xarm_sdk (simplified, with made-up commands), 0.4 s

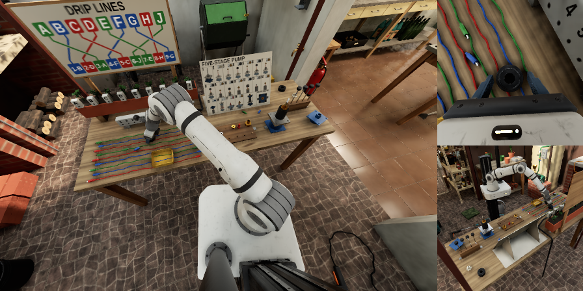R 546 554 23, 8 45 -89, 98 -18 0, 74. Base. Camera -8 147 788, 52 -3 -85, -5 -100 0
arm.set_servo_cartesian([545.8, 554.3, 23.2, 179.9, -27.0, 79.7])
arm.set_gripper_position(569)
base.move(0.0, 0.0, 0.0)

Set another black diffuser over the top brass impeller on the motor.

arm.set_servo_cartesian([545.0, 554.5, 23.5, 179.9, -27.0, 79.7])
arm.set_gripper_position(503)
